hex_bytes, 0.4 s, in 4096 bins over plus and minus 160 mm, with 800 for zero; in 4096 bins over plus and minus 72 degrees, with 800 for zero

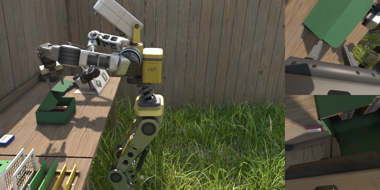R -457 571 1606, -81 59 4, -6 -2 -100, 2. L -461 464 1398, 6 95 32, 88 -20 43, 57. Base. Camera 1483, 1 35 94, 100 -2 0

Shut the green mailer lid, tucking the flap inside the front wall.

800800800800800800FFFB1E8379676816F5A07626800800800
